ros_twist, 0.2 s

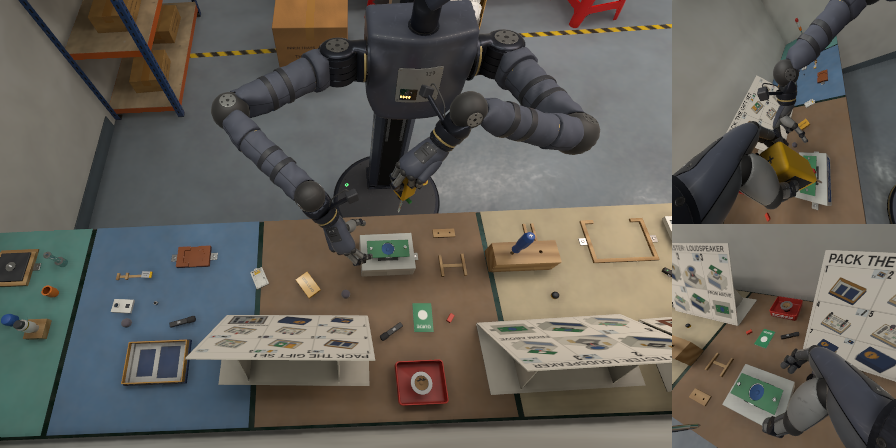R 530 -176 991, -28 57 -77, 95 7 -30, 76, tips 15 2 125, 24 92 125, 6 92 125, -10 40 66, -22 38 59. L 443 -73 1153, -4 -2 -100, -54 84 0, 36, tips 14 -20 124, 24 -70 125, 7 -71 125, -10 -43 56, -22 -42 51. Base. Camera 934 -242 1961, -43 -1 -91, 4 100 -3

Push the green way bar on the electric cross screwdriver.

right_twist: {linear: {x: 0.013, y: -0.050, z: 0.058}, angular: {x: 0.57, y: 0.32, z: 0.00}}
right_gripper: {position: 0.076}
right_thumb: {thumb_x: 0.000, thumb_y: 0.000, thumb_z: 0.000}
right_index: {index_x: 0.000, index_y: 0.000, index_z: 0.000}
right_middle: {middle_x: 0.000, middle_y: 0.000, middle_z: 0.000}
right_ring: {ring_x: 0.000, ring_y: 0.000, ring_z: 0.000}
right_little: {little_x: 0.000, little_y: 0.000, little_z: 0.000}
left_twist: {linear: {x: 0.136, y: -0.144, z: -0.093}, angular: {x: -0.01, y: -0.01, z: -0.42}}
left_gripper: {position: 0.021}
left_thumb: {thumb_x: 0.000, thumb_y: 0.000, thumb_z: 0.000}
left_index: {index_x: 0.000, index_y: 0.000, index_z: 0.000}
left_middle: {middle_x: 0.000, middle_y: 0.000, middle_z: 0.000}
left_ring: {ring_x: 0.000, ring_y: 0.000, ring_z: 0.000}
left_little: {little_x: 0.000, little_y: 0.000, little_z: 0.000}
cmd_vel: {linear: {x: 0.000, y: 0.000}, angular: {z: 0.00}}
